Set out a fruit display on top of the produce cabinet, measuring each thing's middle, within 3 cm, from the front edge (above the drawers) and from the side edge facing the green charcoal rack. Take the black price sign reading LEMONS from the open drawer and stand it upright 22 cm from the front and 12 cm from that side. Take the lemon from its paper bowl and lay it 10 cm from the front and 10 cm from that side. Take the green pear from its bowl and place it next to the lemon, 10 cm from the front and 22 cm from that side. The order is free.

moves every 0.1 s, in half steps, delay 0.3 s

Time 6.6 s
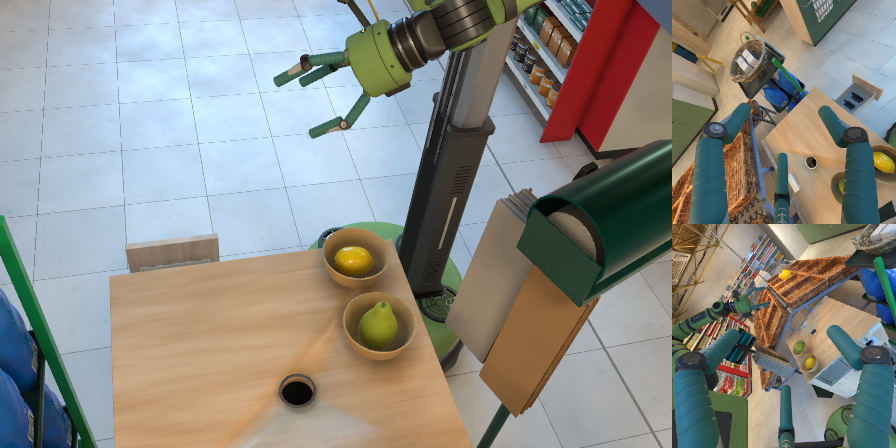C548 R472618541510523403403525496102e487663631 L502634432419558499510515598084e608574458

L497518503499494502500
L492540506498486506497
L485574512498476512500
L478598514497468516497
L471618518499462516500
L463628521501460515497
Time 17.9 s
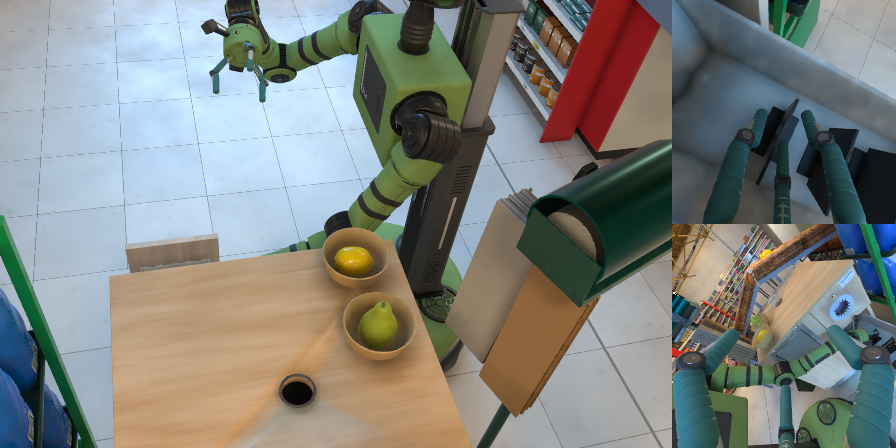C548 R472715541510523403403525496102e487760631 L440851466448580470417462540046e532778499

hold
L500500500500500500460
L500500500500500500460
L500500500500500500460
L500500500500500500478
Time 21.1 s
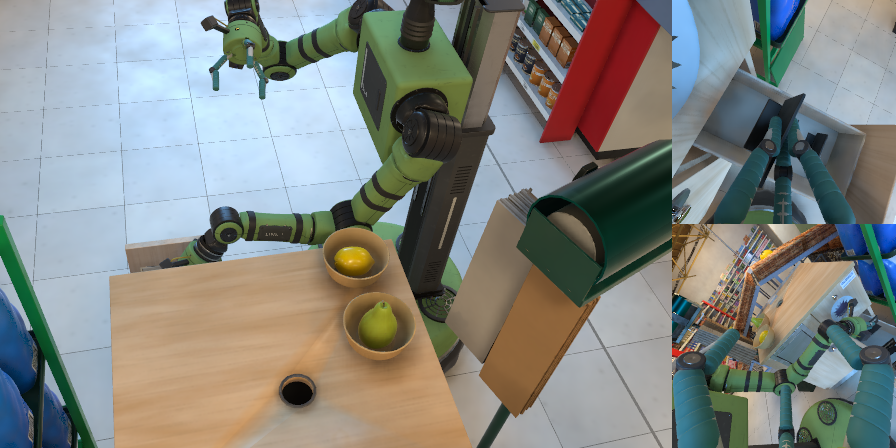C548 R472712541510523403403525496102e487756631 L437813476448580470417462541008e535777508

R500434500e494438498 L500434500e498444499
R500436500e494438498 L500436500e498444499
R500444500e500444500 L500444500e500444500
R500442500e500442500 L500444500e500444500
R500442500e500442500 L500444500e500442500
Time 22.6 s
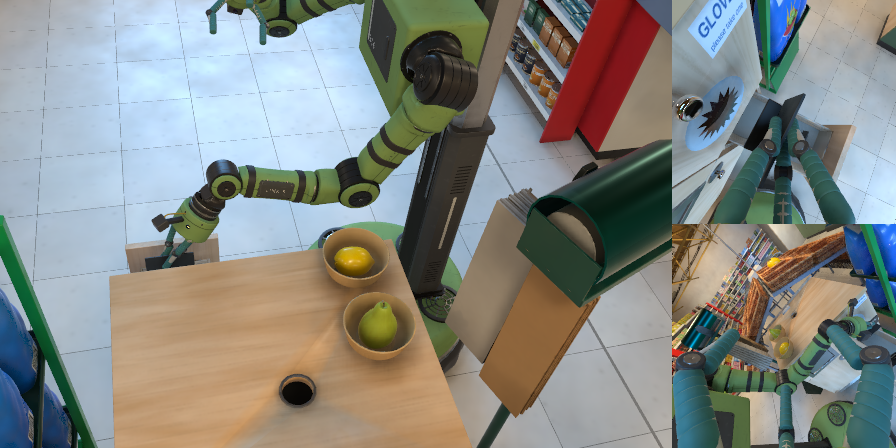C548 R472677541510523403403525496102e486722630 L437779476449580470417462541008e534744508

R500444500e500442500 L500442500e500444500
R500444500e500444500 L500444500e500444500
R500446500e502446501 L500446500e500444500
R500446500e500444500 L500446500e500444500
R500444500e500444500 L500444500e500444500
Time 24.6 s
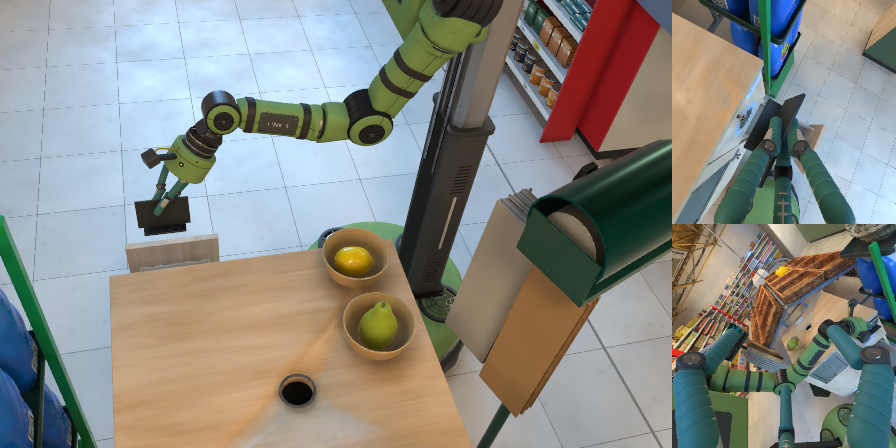C548 R472636541510523403403525496102e487681631 L437738476448580470417462541008e535701508

L504498482502500501500
L511496461504498501500
L518496426506498502500
L525496401508496503500
L530496379509496503500
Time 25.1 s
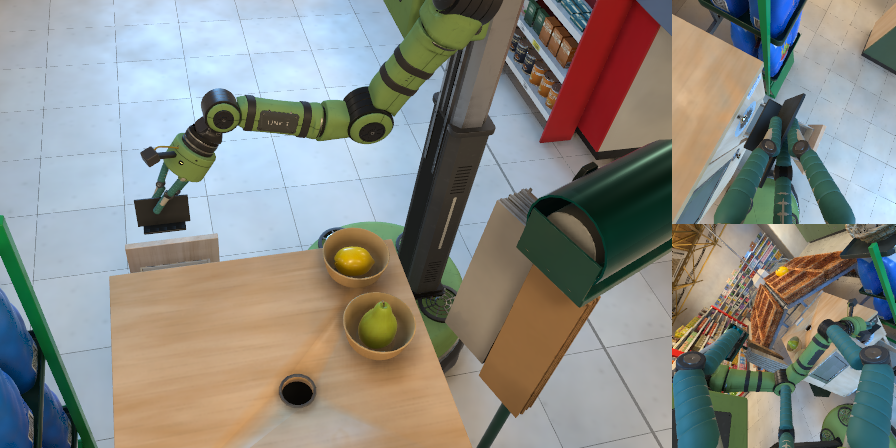C548 R472636541510523403403525496102e487680631 L438738474448580470417461540008e535701507

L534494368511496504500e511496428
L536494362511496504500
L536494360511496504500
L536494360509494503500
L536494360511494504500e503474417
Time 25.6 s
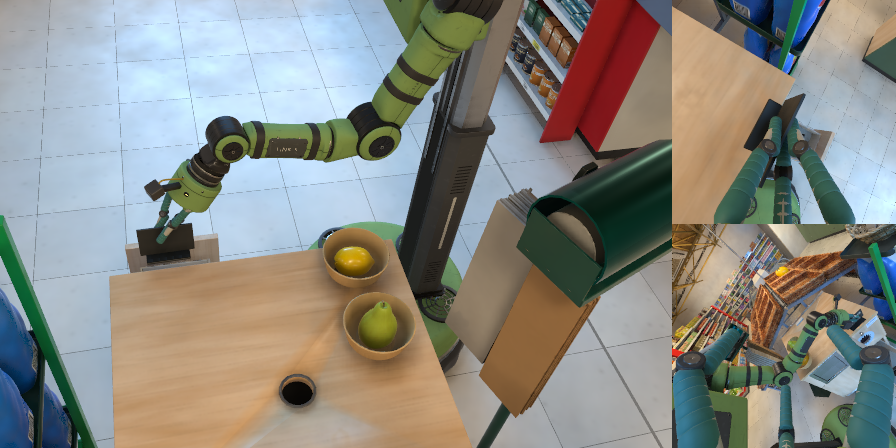C548 R472636541510523403403525496102e487680631 L444737452447581474417457535008e537700494

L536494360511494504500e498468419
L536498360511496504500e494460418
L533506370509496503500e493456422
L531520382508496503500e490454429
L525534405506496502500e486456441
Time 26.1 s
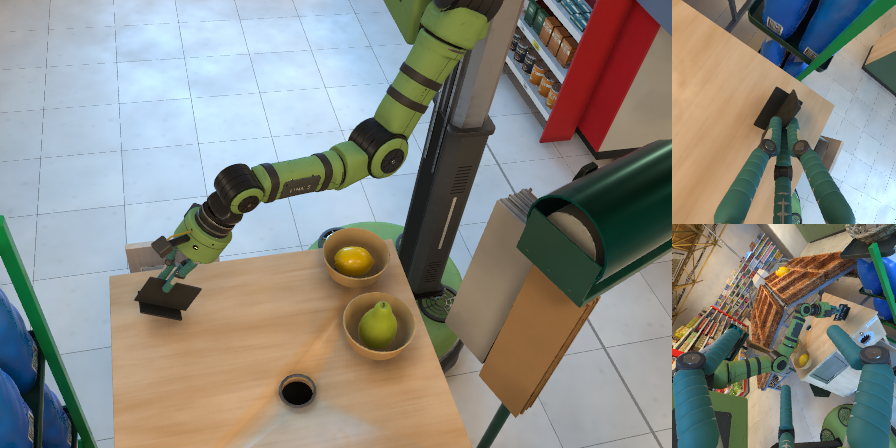C548 R472636541510523403403525496102e487680631 L451736424446582479417453529008e538695477

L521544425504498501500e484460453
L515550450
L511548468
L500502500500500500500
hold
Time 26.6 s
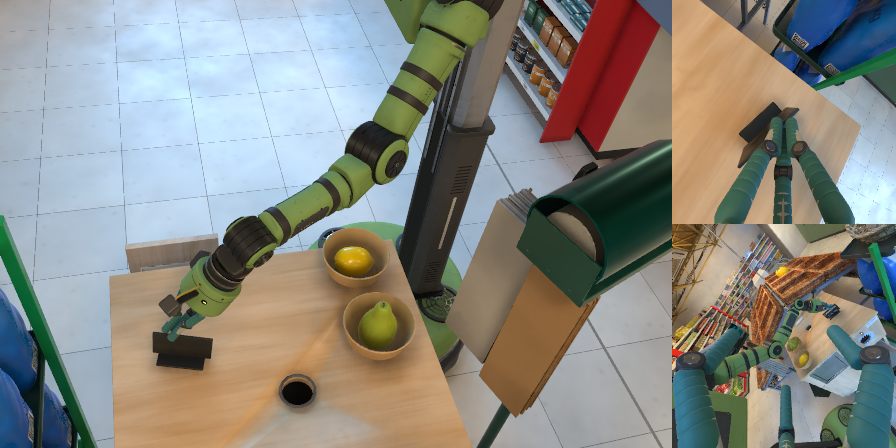C548 R472636541510523403403525496102e487680631 L456741405445581482417450525006e535686465

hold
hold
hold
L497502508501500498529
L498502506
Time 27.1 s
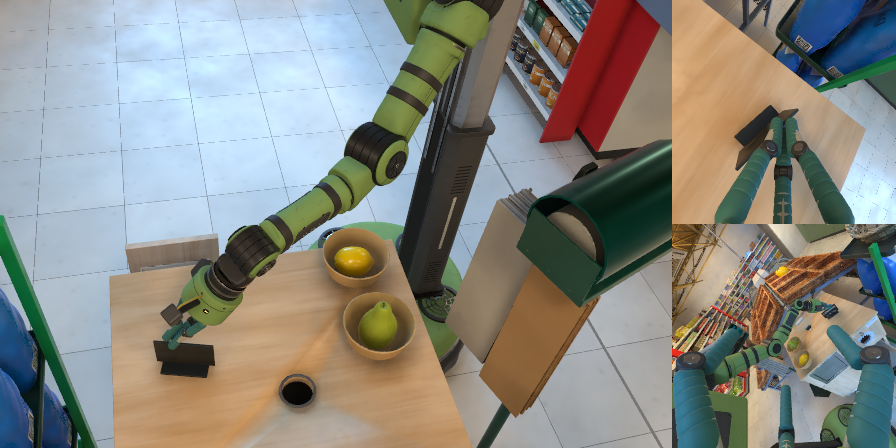C548 R472636541510523403403525496102e487680631 L456741404445581482418449525006e536686465

hold
hold
hold
L504484501
L509466503500500500504
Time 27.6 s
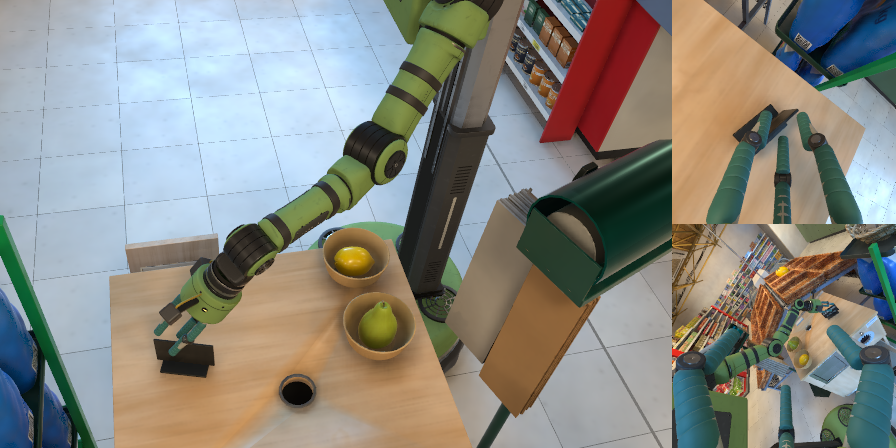C548 R472636541510523403403525496102e487680631 L456742405445582482417450525035e535686465

L521438507
L533416509500500500503
L552402520499502502500e553532511
L574400531499502504514e566540516
L594422548497504509500e590554534
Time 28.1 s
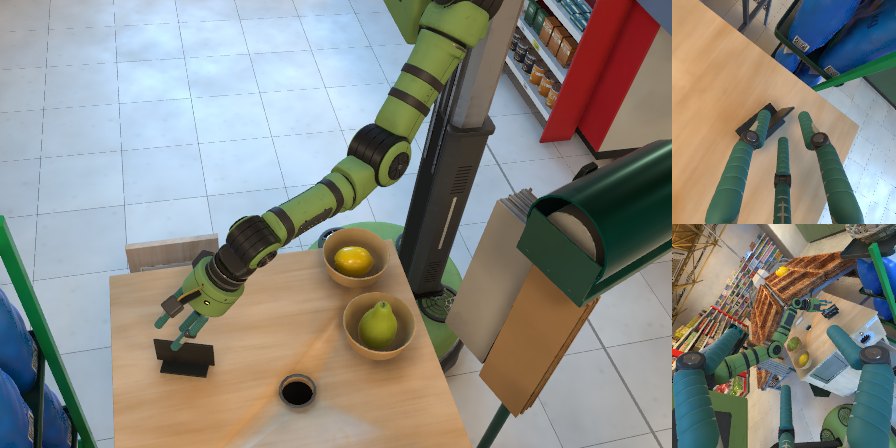C548 R472636541510523403403525496102e487680631 L458734406445582482417450525039e539689466

L609452564495504515517e611562554
L618480575494506519500e626564572
L623494581494506519513e630556584
L624498582497508514500e626542584
L624500584502508507506e619526580
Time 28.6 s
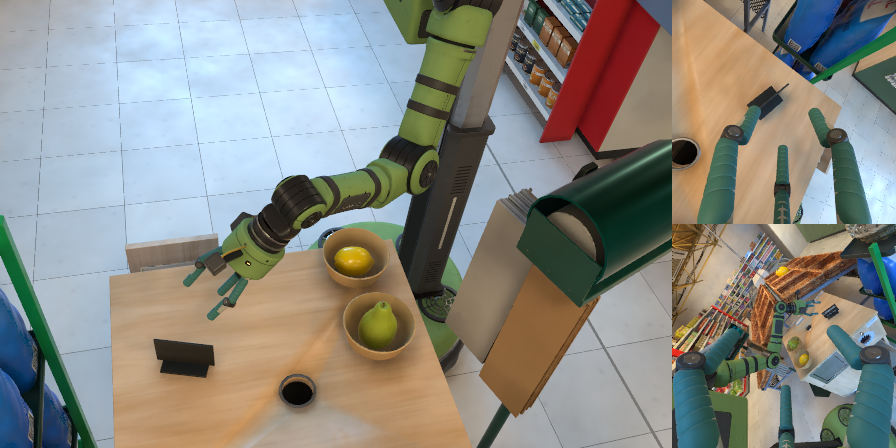C548 R472636541510523403403525496102e487680631 L475720415439577481421445528067e556699473

L626502584508508496500e608512568
L626506584511506485500e598502554
L624506584517506474500e585494535
L620508582522506465500e573488516
L619510580525506458500e581476491
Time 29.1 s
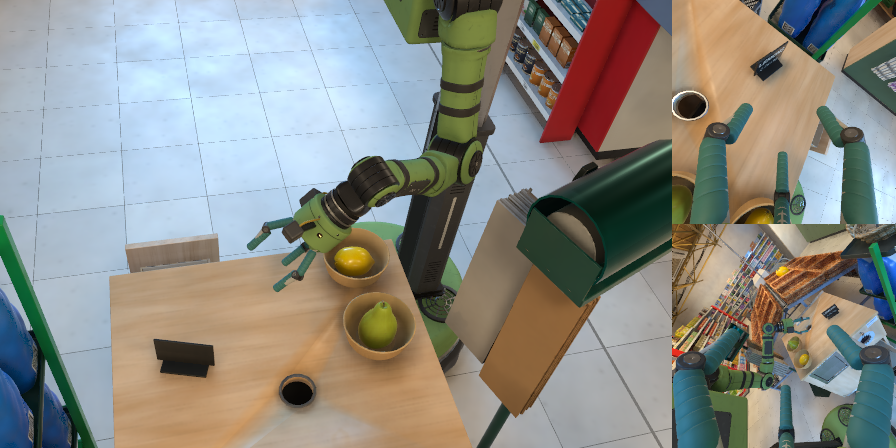C548 R472636541510523403403525496102e487680631 L500719432436575484425442531081e579705489

L617516579525506456500e599458470
L611526577525506458500e608448469
L604536575523506463500e608442479
L589544568518506470500e587454504
L573548558513506479500
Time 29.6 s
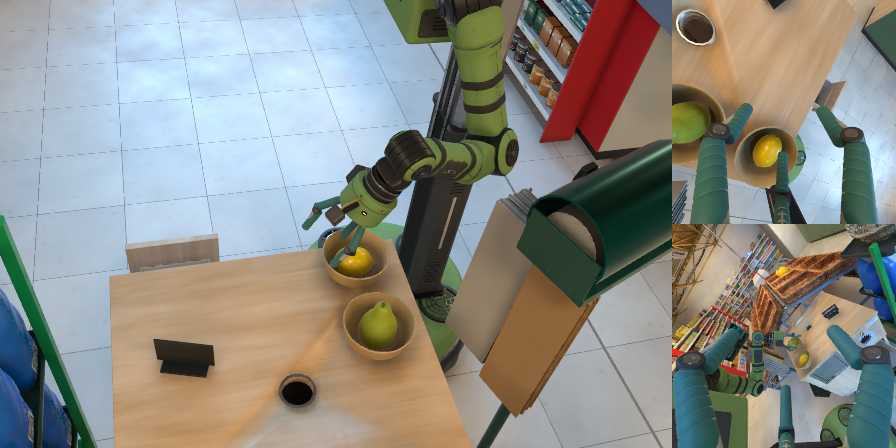C548 R472636541510523403403525496102e487680631 L523722448456590498413458527081e597700489

L552544545509504486500
L537536534
L523524520
hold
hold
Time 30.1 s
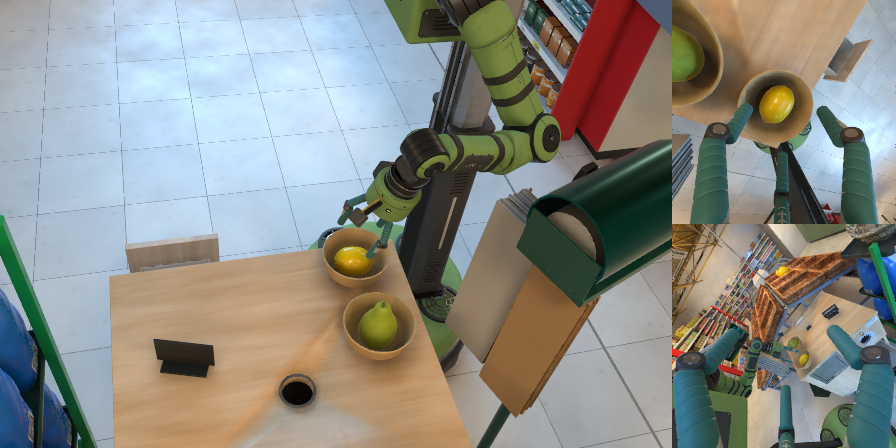C548 R472636541510523403403525496102e487680631 L537730459470595508409469526081e610693492

L502502501
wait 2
L496516494
L491534490503500499500
L484552490
L481560494500500500496e482516504
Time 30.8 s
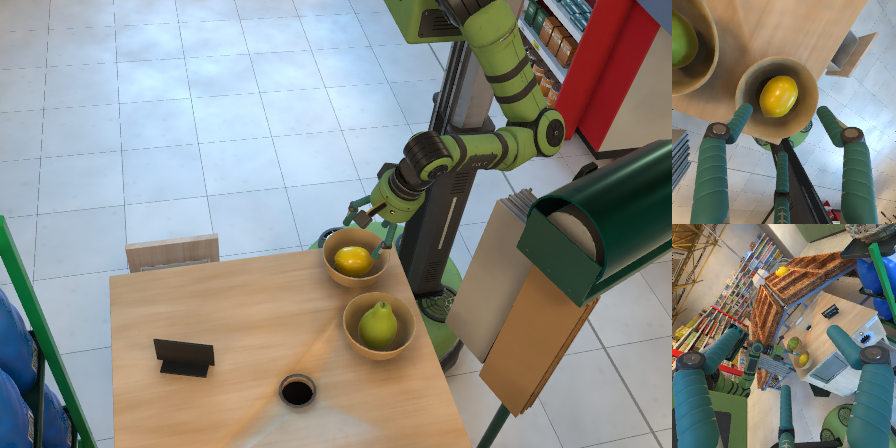C548 R472636541510523403403525496102e487680631 L538732460470595508408469526081e612692494

L482558498500500500500e482516511
L484552503500500500494
L486544504
L488540504
L489534503
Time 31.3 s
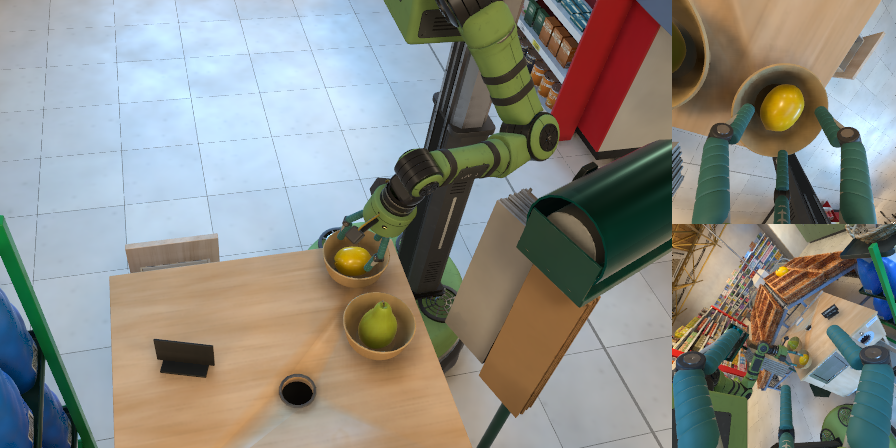C548 R472636541510523403403525496102e487680631 L535742459471595509408470526074e608695494

L493530502
hold
L497510501
hold
hold
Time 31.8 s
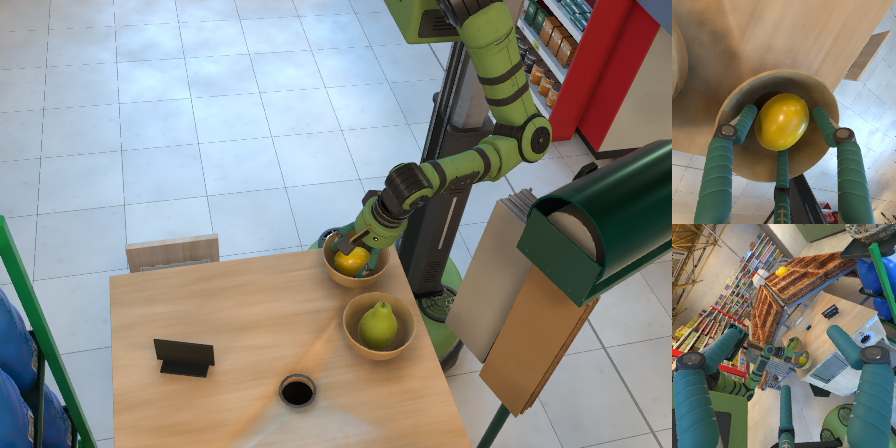C548 R472636541510523403403525496102e487680631 L533749460471595509408470526072e606696495

hold
L500500500500500500483
hold
hold
hold
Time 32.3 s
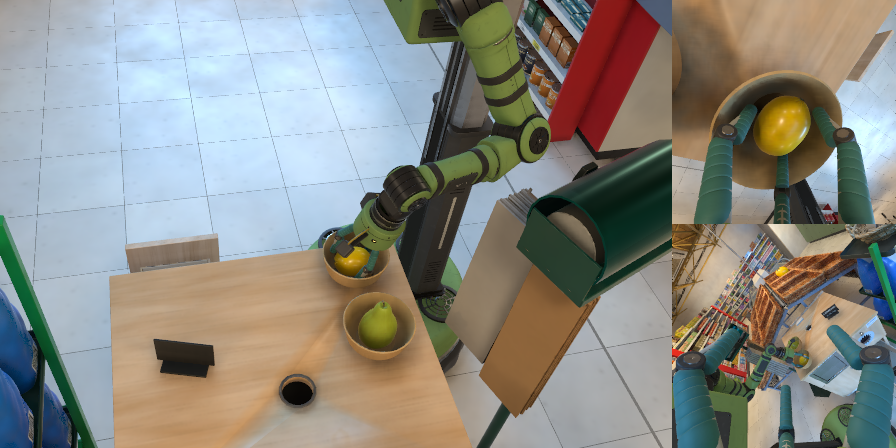C548 R472636541510523403403525496102e487680631 L533750460471595509408470526071e606696495

L500498500
L503484499
L505464497500500500490e505496497
L507440498e509494492
L506424500e506492487
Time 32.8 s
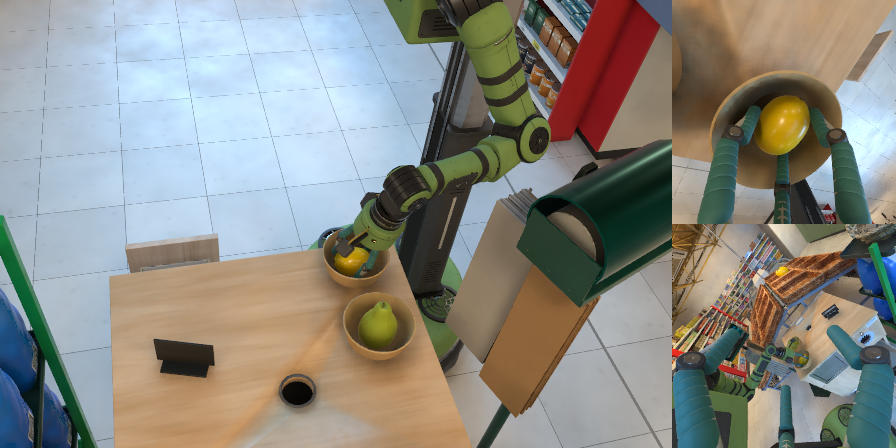C548 R472636541510523403403525496102e487680631 L533750460471595509408470526062e606696495

L502420501e504494480
L497426501500500500500
L496440501
L493456502
L496472501
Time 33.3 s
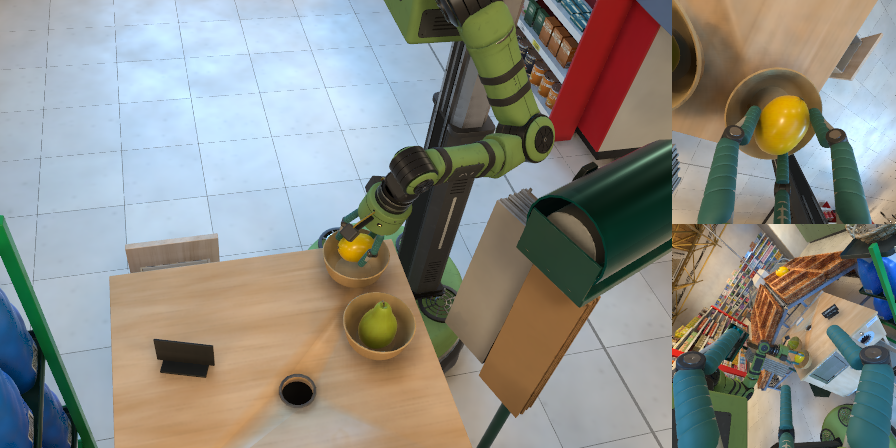C548 R472636541510523403403525496102e487680631 L534736460471595509408469526062e607695493

hold
hold
hold
hold
L483500494494500504500
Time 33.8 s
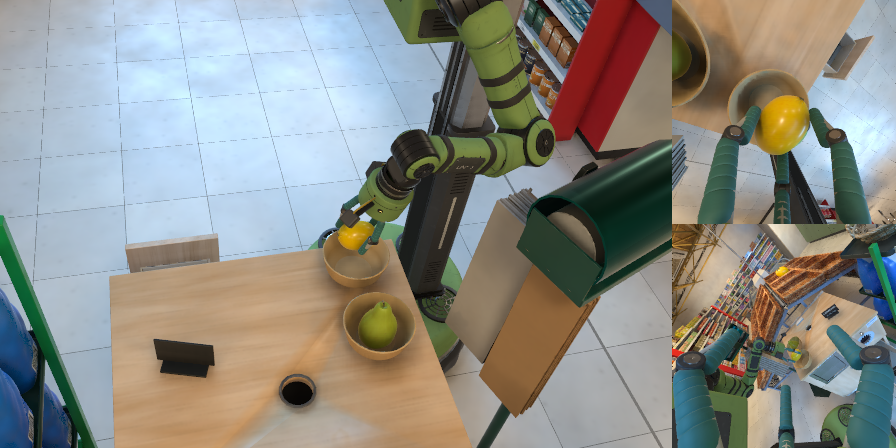C548 R472636541510523403403525496102e487680631 L533730460471595509408470526062e607695490

L463498490490500509500
L435498480484502518500e472518503
L414496473477502524500e463522504
L395496467471502530500e455526508
L382496463468502533500e449526506
L372494459466504531500e437528500
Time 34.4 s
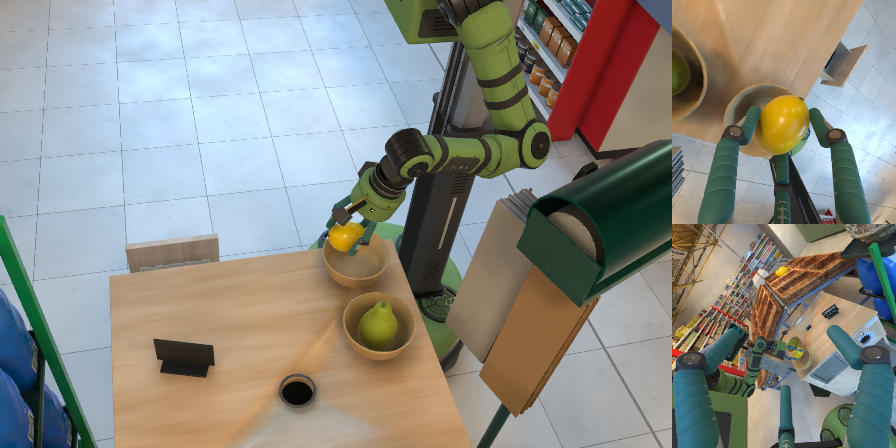C548 R472636541510523403403525496102e487680631 L525730457464593502411465529062e603697490

L367494457466504527500e423528491
L363494456469504517500e405526476
L360494457472504508500e388520463
L360496457477504494500e367510449
L362496458483504482500e349496441
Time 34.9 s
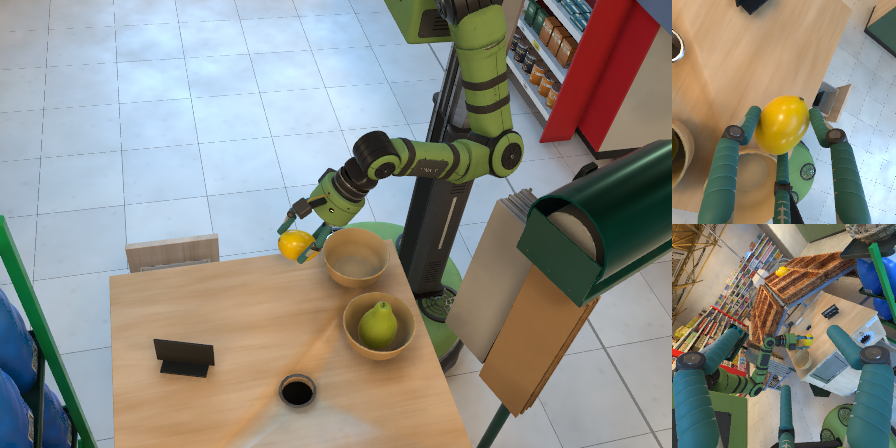C548 R472636541510523403403525496102e487680631 L500730449447584484419457539062e590702489

L365500457487504470500e333480438
L367506456489504465500e323464443
L371520457487504462500e325452456
L379536459489504465500e336442473
L392552464489502471500
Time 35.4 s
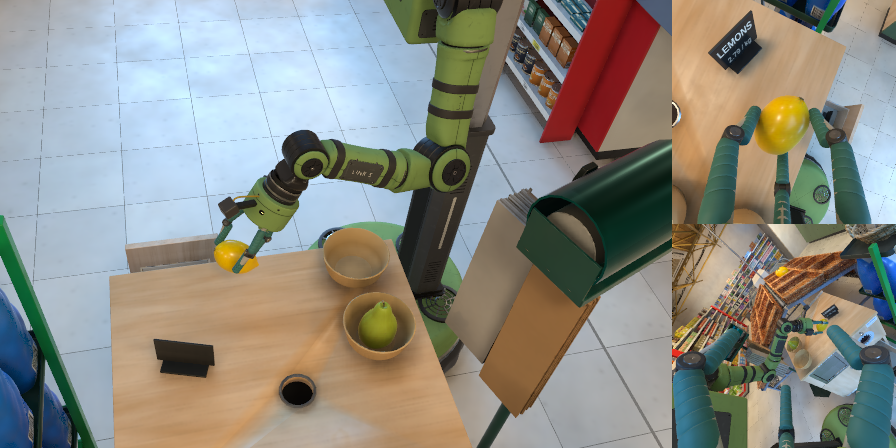C548 R472636541510523403403525496102e487680631 L473730440457587476416471546062e560701477

L408564471491502478500
L431568479492502487500
L448566485494502494500
L466556489494502498500
L479546495
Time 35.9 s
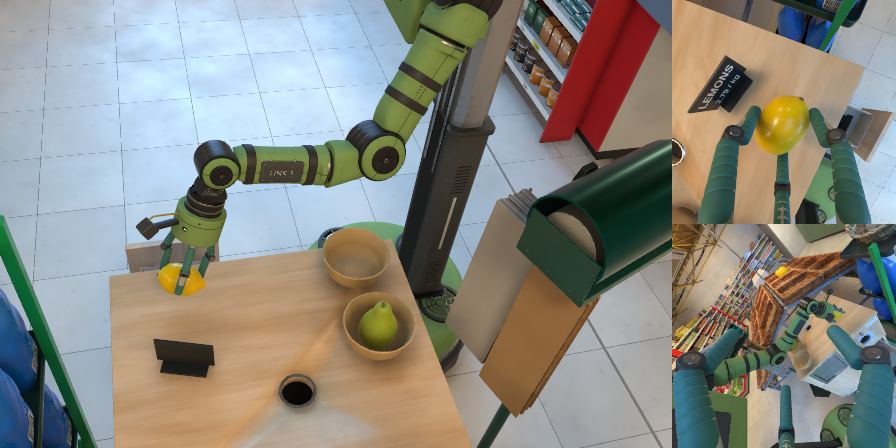C548 R472636541510523403403525496102e487680631 L452740433475592470413492549062e532690474

L488536498
L496530501
hold
L502510501500500500520
hold
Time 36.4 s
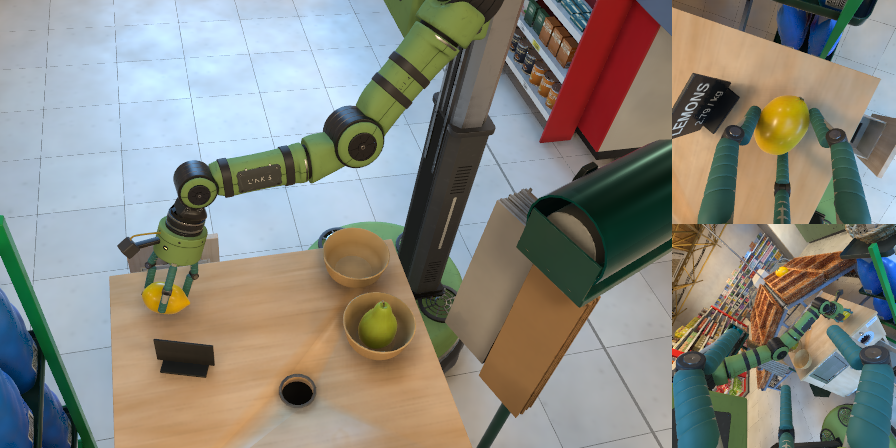C548 R472636541510523403403525496102e487680631 L447750432475592468414494550062e525686475

L502502501
hold
L500502500
hold
hold
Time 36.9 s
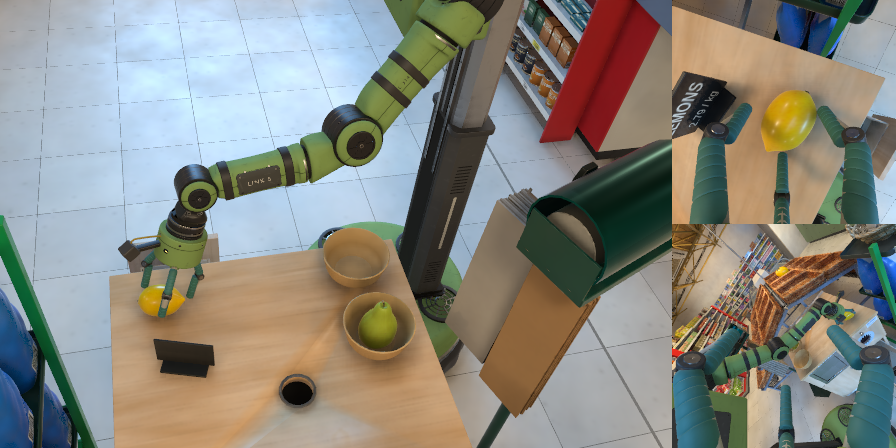C548 R472636541510523403403525496102e487680631 L447751432475592468414494550082e525686475

hold
hold
hold
hold
L504482506
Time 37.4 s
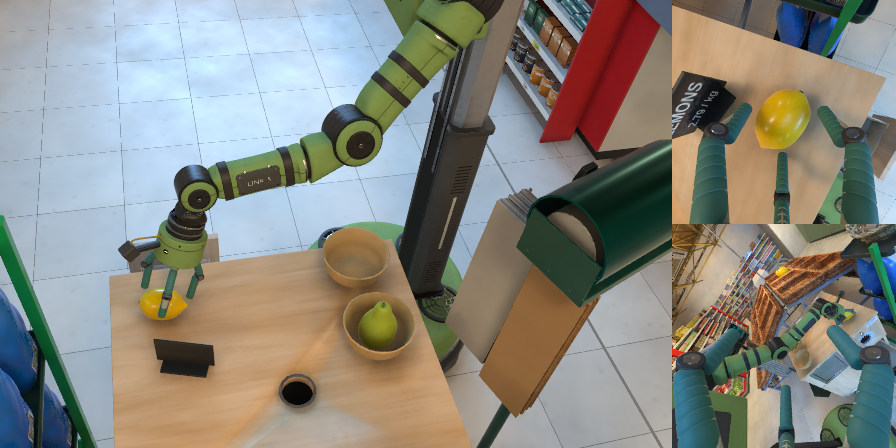C548 R472636541510523403403525496102e487680631 L447751432475592468414494550082e525686475

L510460514
L518428521
L525406527
L536390525499494504500e543528498
L550390521499486508500e551530500
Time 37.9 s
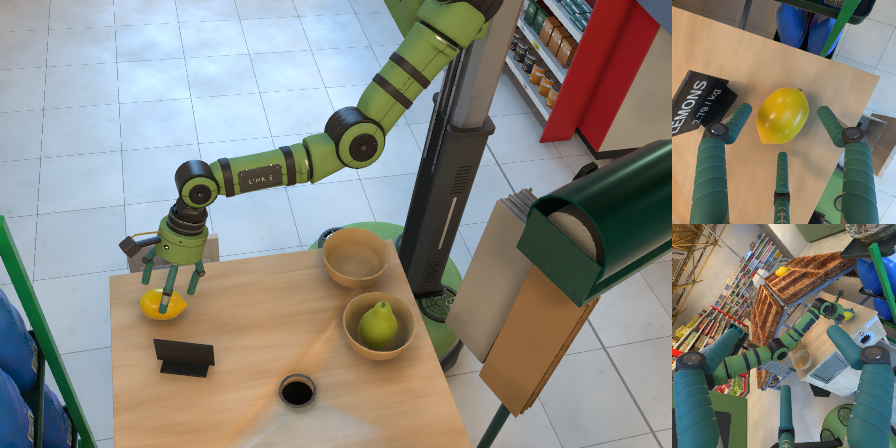C548 R472636541510523403403525496102e487680631 L448746433475592468414494550082e528688475

L566414510497476516500e565540507
L580444499497466522500
L592470491496462526500
L593482487495458528500
L596488486494458530500
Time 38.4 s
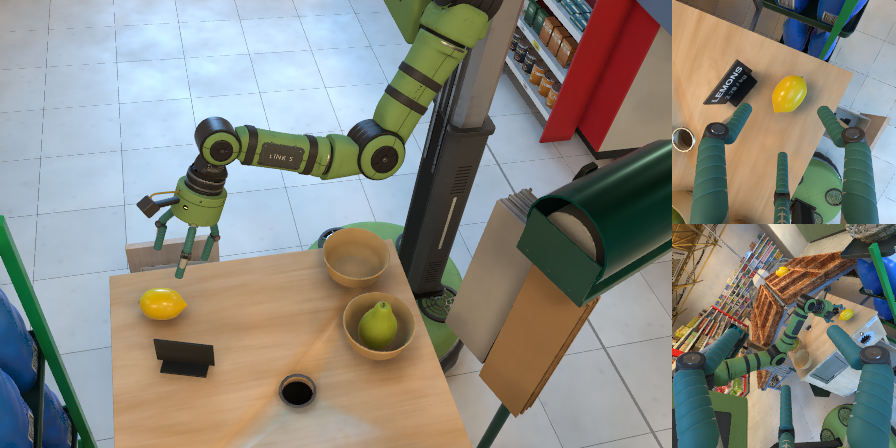C548 R472636541510523403403525496102e487680631 L458727437472589464410488541082e539695476

L595488487496456530500e592536541
L597488488499456529500e586532546
L599488489500454525500e578526549
L601488488503454522500e570520549
L603490488508454520500
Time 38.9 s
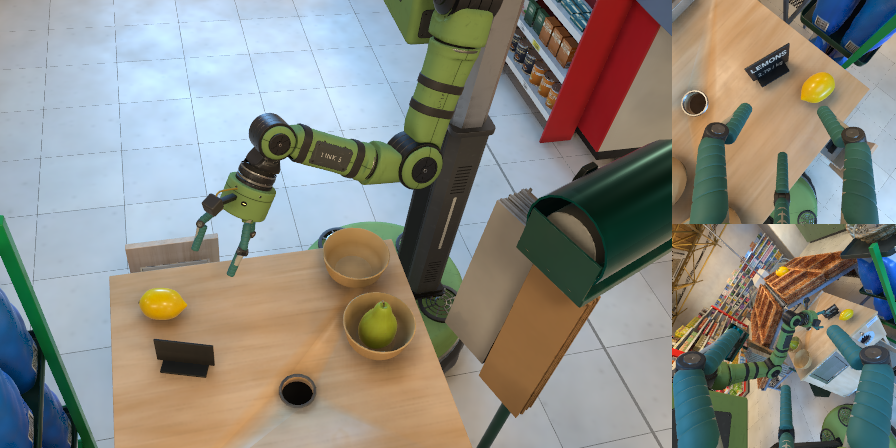C548 R472636541510523403403525496102e487680631 L477724435466582453406470515082e558703482

L603490488513454517500
L603490488516454516500
L602490490519454513500
L602490492524456510500e521506530
L599492493527458507500e511504525
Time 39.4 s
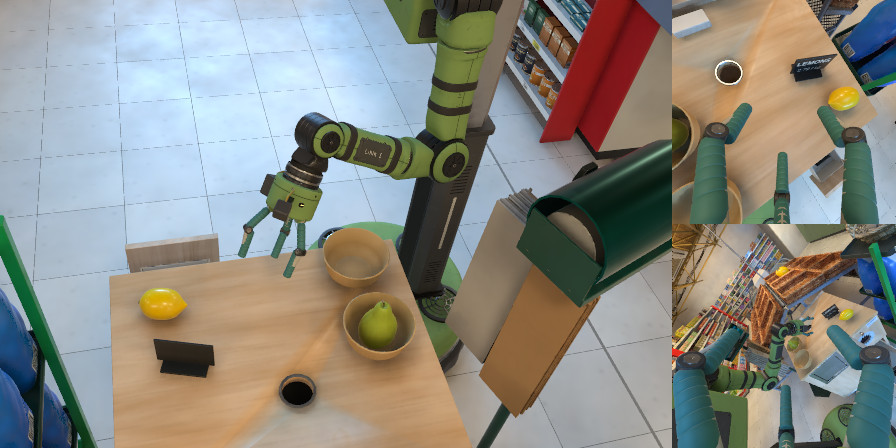C548 R472636541510523403403525496102e487680631 L497722433470580448411456484082e571706491

L596492492532458506500
L594494491532460506500
L594496491532460506500
L596502492532460506500
L596510490530458506500
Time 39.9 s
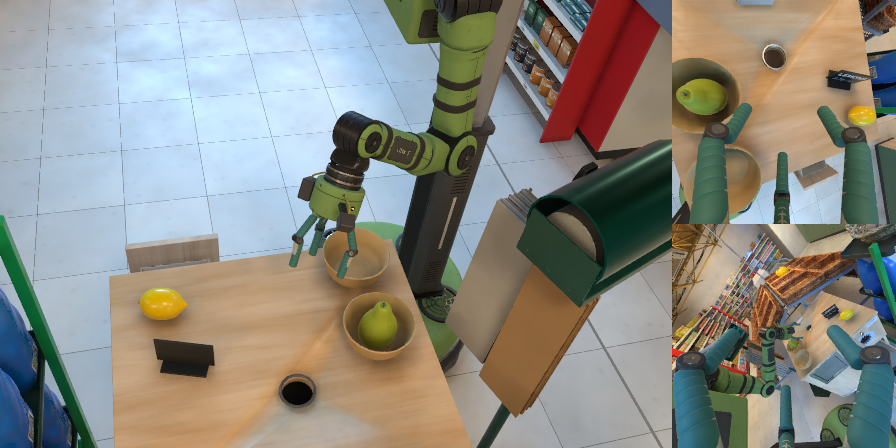C548 R472636541510523403403525496102e487680631 L517720431479587455424457451082e574707496

L592522489527460507500e503502511
L587530487523462506500
L578536486519466506500
L566538486513470506500
L553536488509476505500
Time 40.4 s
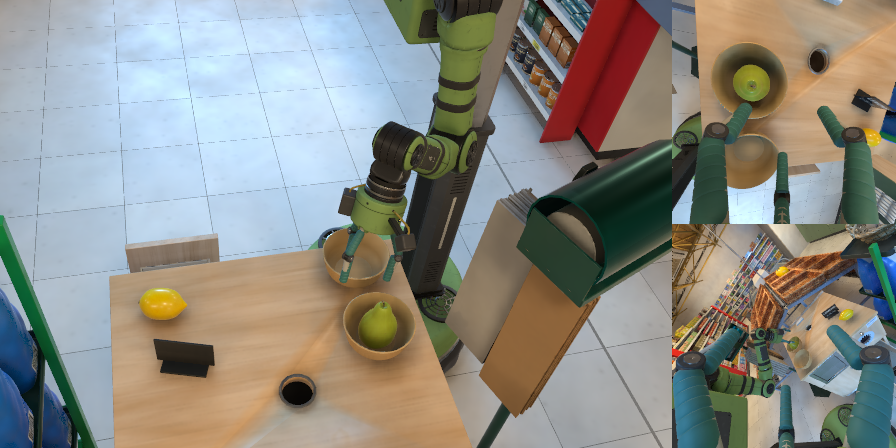C548 R472636541510523403403525496102e487680631 L535722429484594469443465425082e575707497

L539530492505482504500
L523518495
L511510497
hold
hold
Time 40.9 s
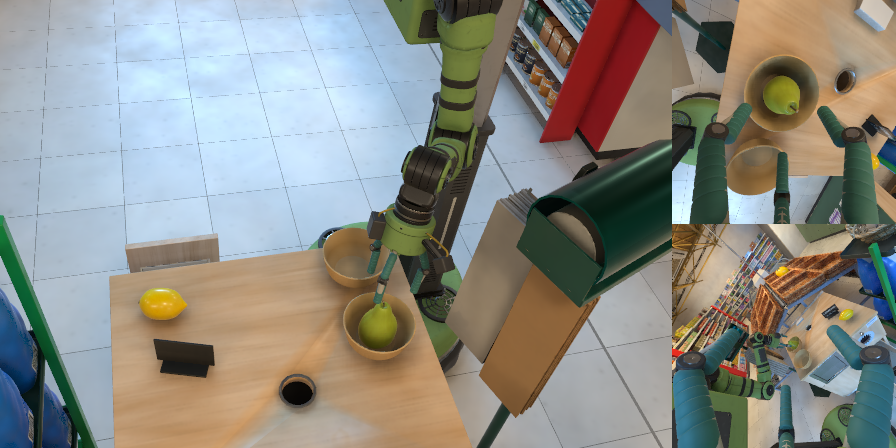C548 R472636541510523403403525496102e487680631 L546729427486595473457469415082e577707500

hold
L498518493
L496536488500498500500
L492558478
L492568474500498500497
L492568474e491500503
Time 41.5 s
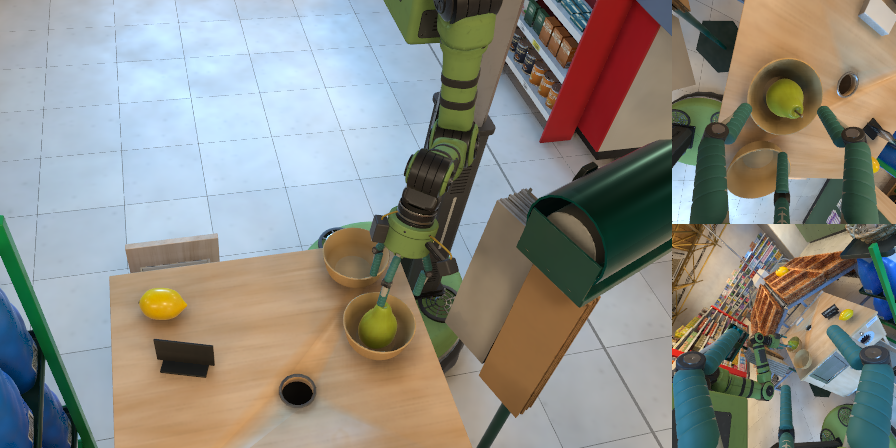C548 R472636541510523403403525496102e487680631 L546730427486595472458469415082e577707501

L492560478498500499491
L493552483
L494544487
L495536490
L496530492
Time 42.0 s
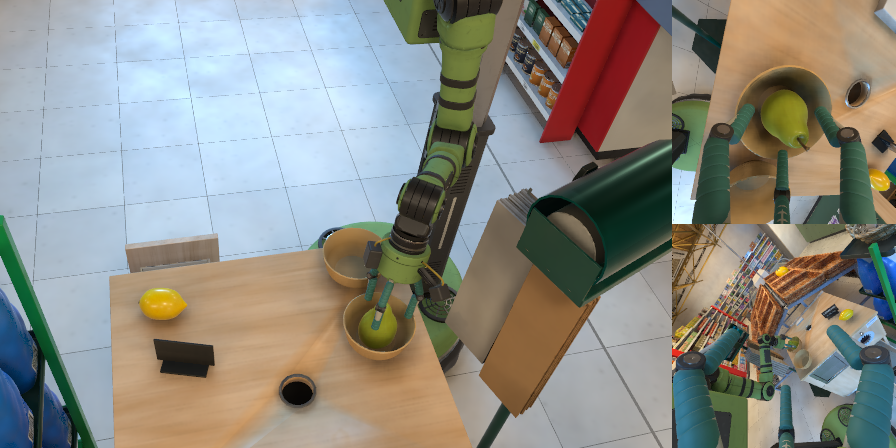C548 R472636541510523403403525496102e487680631 L545743422486595473459469414073e576707501

L497520495
hold
hold
L500500500
L500500500500500500488
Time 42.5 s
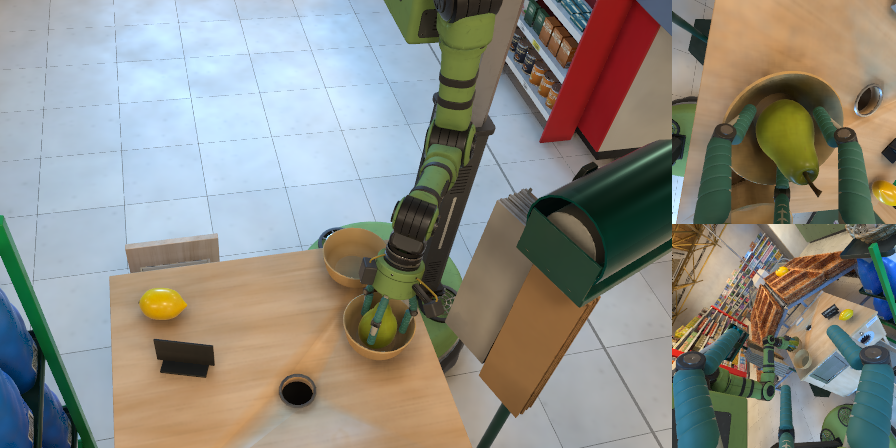C548 R472636541510523403403525496102e487680631 L544749420487595472458469414073e576707501

hold
hold
hold
L500498500
L502484501
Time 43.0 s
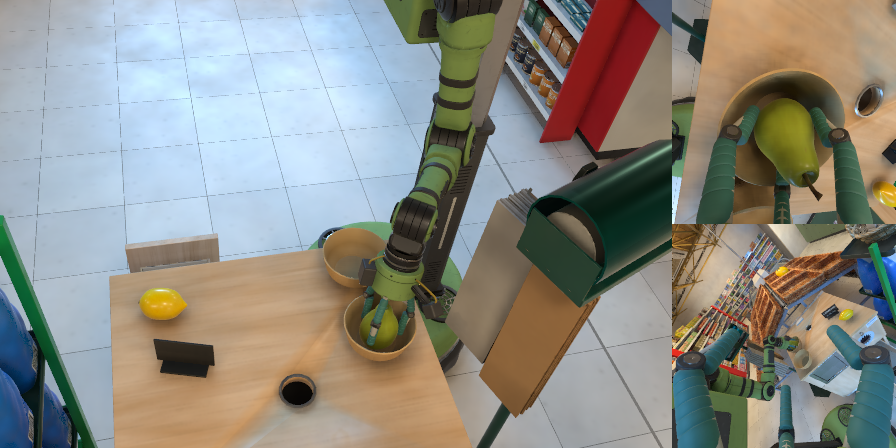C548 R472636541510523403403525496102e487680631 L544750420486595472458469415065e576707501

L503466503
L503440503
L503422505e495500484
L501418503
L498424499
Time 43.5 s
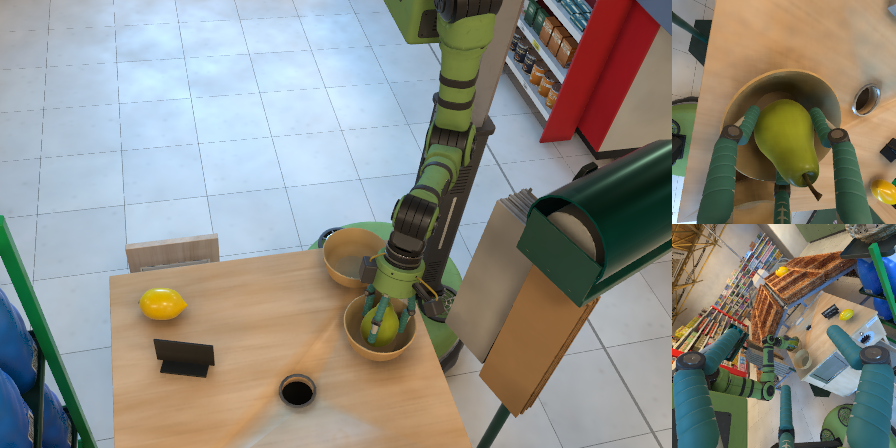C548 R472636541510523403403525496102e487680631 L544746421487595472458469415065e576707500

L497438495
L497454495
L499472496
hold
hold
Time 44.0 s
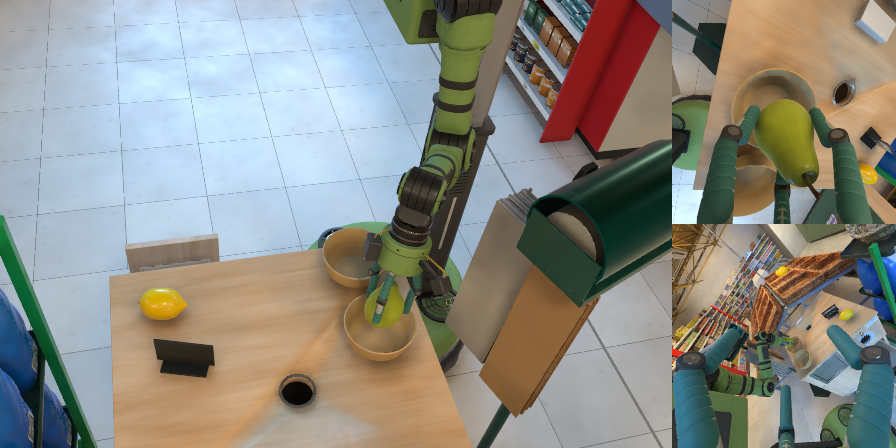C548 R472636541510523403403525496102e487680631 L544732420487595472458469415065e575707495

hold
hold
L482498504495504503500
L459498509490508505500
L429496518484514511500
L403496525478520516500e478506546
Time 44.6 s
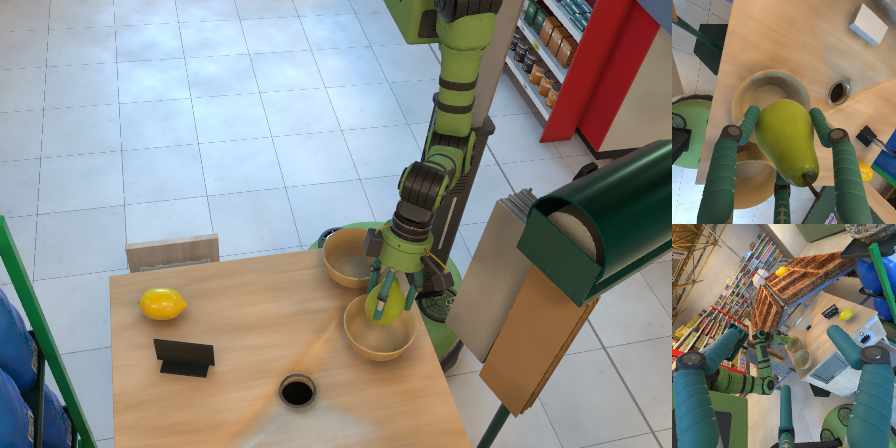C548 R472636541510523403403525496102e487680631 L543730420486595472458469415065e575707494

L382494530475526517500e473506550
L368494534476528515500e466504544
L361494536482530509500e457502521
L359496537492530504500e444500498
L358498539506532494500e424494470
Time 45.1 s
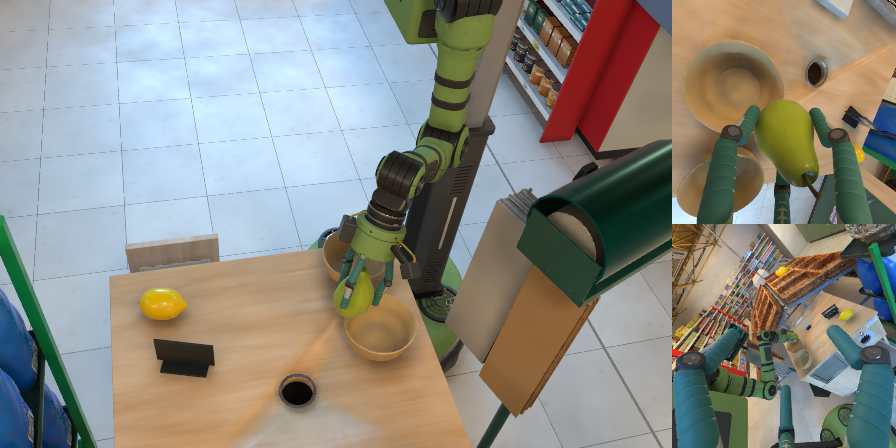C548 R472636541510523403403525496102e487680631 L525730424474589462451454426065e571708502

L360502540516532484500e407486450
L365514539520530479500e400480445
L373532540520528477500e404476453
L389554535516522482500e422478470
L408570528512518489500e442482483
